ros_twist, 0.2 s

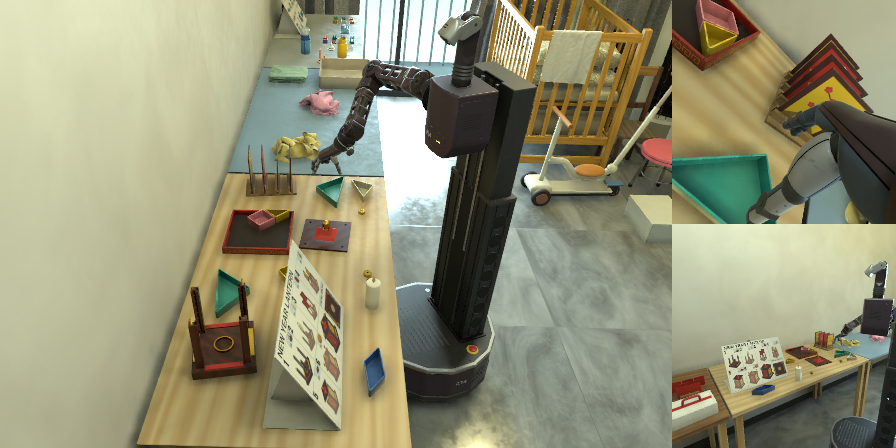R 359 -343 110, -2 -4 -100, 91 -42 0, 81, tips 13 -10 103, 20 89 104, 5 90 105, -8 34 56, -18 33 50. Base. Camera 1022 1396 1226, -30 -75 -59, -93 36 2

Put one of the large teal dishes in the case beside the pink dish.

twist: {linear: {x: 0.000, y: 0.000, z: 0.000}, angular: {x: 0.00, y: 0.00, z: 0.00}}
gripper: {position: 0.081}
thumb: {thumb_x: 0.000, thumb_y: 0.000, thumb_z: 0.000}
index: {index_x: 0.000, index_y: 0.000, index_z: 0.000}
middle: {middle_x: 0.000, middle_y: 0.000, middle_z: 0.000}
ring: {ring_x: 0.000, ring_y: 0.000, ring_z: 0.000}
little: {little_x: 0.000, little_y: 0.000, little_z: 0.000}
cmd_vel: {linear: {x: -0.037, y: -0.033}, angular: {z: 0.00}}
